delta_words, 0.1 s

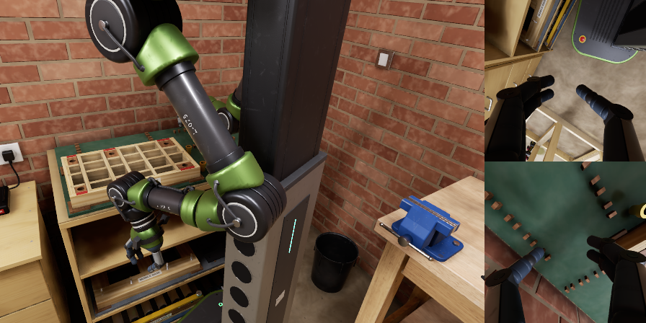R -229 561 1342, 3 100 -1, 0 -1 -100, 64, tips 0 -41 145, 12 40 147, -12 40 146. L -223 679 604, -18 98 10, 85 21 -49, 32, tips 0 25 145, 12 -24 146, -12 -24 146. Base. Camera 1513, 3 49 87, 100 -7 0

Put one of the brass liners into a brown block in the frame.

R right 55 away 66 cw 9 open 1t500501500i500500500m500500500 L right 0t500500500i500500500m500500500 B500500500
